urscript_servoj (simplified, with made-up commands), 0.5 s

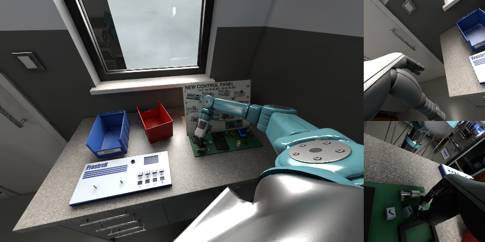R joints 48 61 -56 75 109 -87 -107, 387 -388 31, 0 0 -100, -36 93 0, 4, tips 15 33 124, 16 60 125, 6 43 74. L joints 72 65 -31 124 74 -104 45, 419 320 352, 0 0 -100, -100 0 0, 96, tips 15 12 123, 21 -106 124, 4 -106 125. Torso joints 411. Base. Head -37 41. Camera 104 -50 566, 60 -45 -66, -60 -80 0
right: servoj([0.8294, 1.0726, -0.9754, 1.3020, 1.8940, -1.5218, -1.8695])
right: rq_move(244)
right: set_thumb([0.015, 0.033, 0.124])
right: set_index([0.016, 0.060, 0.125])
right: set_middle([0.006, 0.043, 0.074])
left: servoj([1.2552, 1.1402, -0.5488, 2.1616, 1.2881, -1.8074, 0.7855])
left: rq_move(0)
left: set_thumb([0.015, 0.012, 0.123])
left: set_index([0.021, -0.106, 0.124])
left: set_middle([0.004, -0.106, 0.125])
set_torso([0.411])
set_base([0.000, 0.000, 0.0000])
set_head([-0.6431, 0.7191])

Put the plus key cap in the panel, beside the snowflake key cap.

right: servoj([0.8594, 1.1014, -0.9556, 1.3739, 1.9068, -1.5584, -1.8065])
right: rq_move(255)
right: set_thumb([0.016, 0.046, 0.120])
right: set_index([0.018, 0.048, 0.121])
right: set_middle([0.007, 0.044, 0.069])
left: servoj([1.2543, 1.1411, -0.5484, 2.1613, 1.2883, -1.8063, 0.7847])
set_base([0.000, 0.000, -0.0001])
